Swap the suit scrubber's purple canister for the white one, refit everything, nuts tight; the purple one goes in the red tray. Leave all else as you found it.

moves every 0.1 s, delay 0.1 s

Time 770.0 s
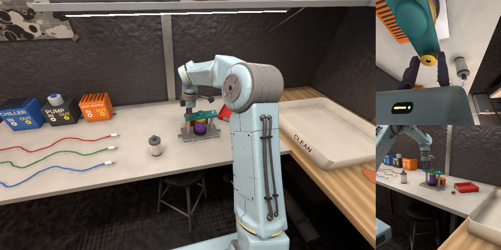C539 R504614403500600500500500400038e533540329 E488540

R492500502500551500500
R492499503499552500500
R493500505499552501500
R494500506500554500500
R496500507500555500500
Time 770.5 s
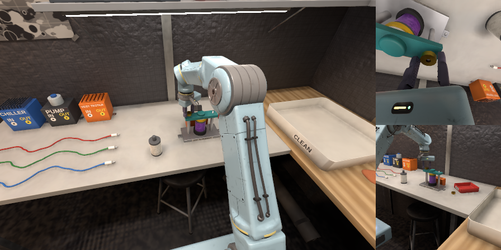C539 R500614405500600500416500446038e525541329 E488540

R497500508499555500500
R499500509499554500500
R500501509500555500500
R503500508500554500500
R505500507499556500500
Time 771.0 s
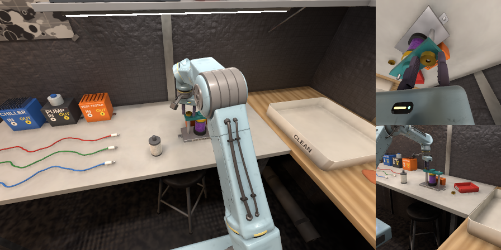C539 R500614409500600500411500546038e518544331 E488540

R506501507499557500500
R507500505500558500500
R508499504500558500500
R509500502499557500500
R509501500499557500500
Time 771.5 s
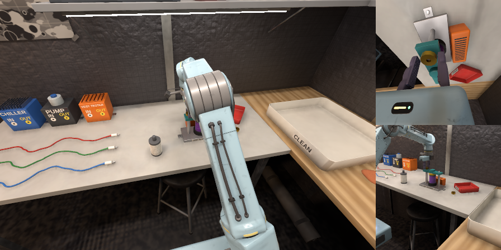C539 R504614412500600500501500600038e512547332 E488540

R509500497500558500500
R508500495500557500500
R507500494499558500500
R506501493499558500500
R503501492500557500500e487501492
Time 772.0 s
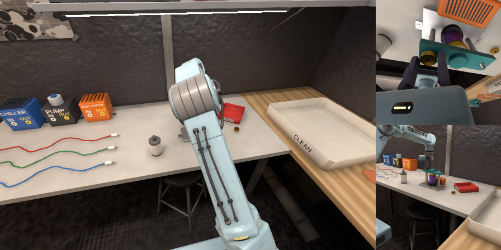C539 R508614409500600500590500544038e504548329 E488540

R502500491500558500500e485502491
R500499492499553500500e482504493
R497500494499542500500e479508496
R497501496500529500500e479510497
R498501498500513500500
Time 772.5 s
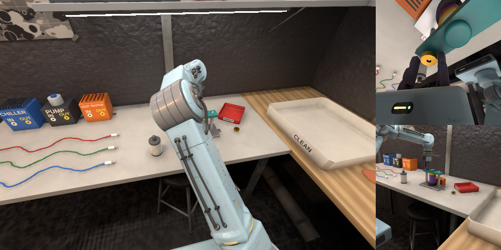C539 R507613405500600500591500460038e494551325 E488540

hold
hold
R499500501500499500462
R498500502e495505501
hold
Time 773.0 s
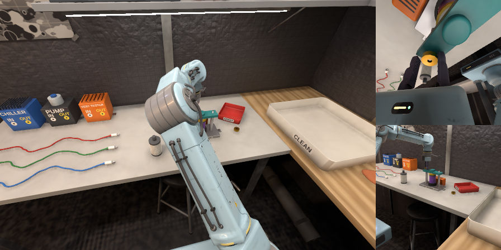C539 R507613406500600500591500458029e493552326 E488540

R499500500500498500500
R501500501500487500500e501500501
R501500503500472500500
R501500505501458500500
R500500506501447500500
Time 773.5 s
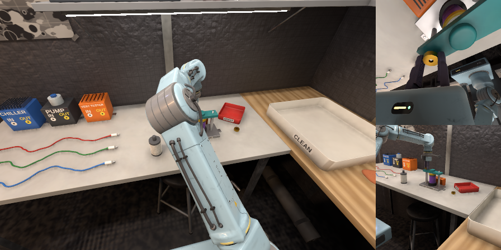C539 R507613407500600500600500495027e496551327 E488540

R499500506501442500500
R497500506501442501500
R496500505501442501500
R495499504501442501500
R494499503501442501500
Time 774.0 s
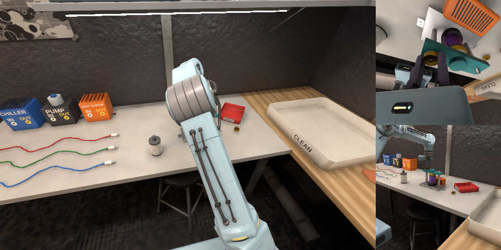C539 R505613410500600500549500587027e506547329 E488540

R494499502501442500500
R494499501501442500500
R494499499501442500500
R494499498501443500500
R495499497501442500500
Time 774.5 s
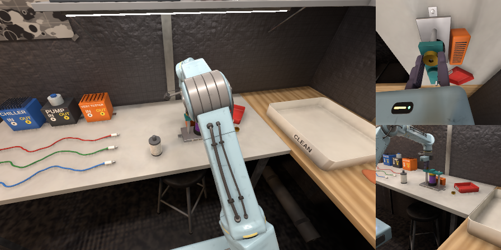C539 R502614410501600499444501583027e513545331 E488540

R496499496501444501500
R497499495501444501500
R498499495501444501500
R499499494501445501500
R500499494501444501500
